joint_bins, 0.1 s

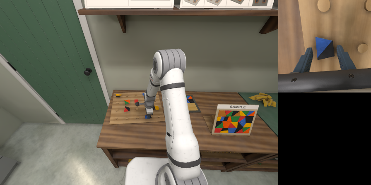R joints -12 41 118 0 21 -88, 509 97 823, 0 0 -100, 99 17 0, 49. Torso joints 533. Base. Camera 6 152 1568, 72 2 -70, 3 -100 0

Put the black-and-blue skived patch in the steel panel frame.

128 132 127 128 125 128 114 128 128 128 128
